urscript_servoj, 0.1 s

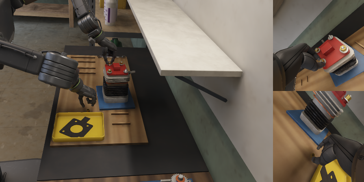R joints 91 38 -127 126 26 -65 106, 432 -104 48, -1 0 -100, 99 12 -1, 16, tips 13 19 104, 13 60 105, 5 36 62, -9 34 56, -18 33 50. L joints 118 17 -127 106 68 -57 99, 542 33 195, 0 1 -100, -100 -1 0, 2, tips 18 -28 105, 13 -49 106, 6 -37 54, -8 -34 49, -18 -34 44. Torso joints 780. Base. Camera 370 -1063 751, 24 81 -54, 97 -22 10
servoj([1.5895, 0.6557, -2.2153, 2.2020, 0.4570, -1.1425, 1.8581]) # right
rq_move(203) # right
set_thumb([0.013, 0.019, 0.104]) # right
set_index([0.013, 0.060, 0.105]) # right
set_middle([0.005, 0.036, 0.062]) # right
set_ring([-0.009, 0.034, 0.056]) # right
set_little([-0.018, 0.033, 0.050]) # right
servoj([2.0602, 0.3011, -2.2085, 1.8458, 1.1820, -0.9911, 1.7202]) # left
rq_move(248) # left
set_thumb([0.018, -0.028, 0.105]) # left
set_index([0.013, -0.049, 0.106]) # left
set_middle([0.006, -0.037, 0.054]) # left
set_ring([-0.008, -0.034, 0.049]) # left
set_little([-0.018, -0.034, 0.044]) # left
set_torso([0.780])
set_base([0.000, 0.000, 0.0000])

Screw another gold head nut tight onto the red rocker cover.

servoj([1.5902, 0.6567, -2.2155, 2.2031, 0.4569, -1.1429, 1.8578]) # right
set_little([-0.017, 0.033, 0.049]) # right
servoj([2.0477, 0.3814, -2.2075, 1.8635, 1.1521, -0.8310, 1.4789]) # left
rq_move(255) # left
set_thumb([0.012, -0.049, 0.097]) # left
set_index([0.017, -0.029, 0.097]) # left
set_little([-0.018, -0.034, 0.043]) # left
set_base([0.000, 0.000, -0.0001])
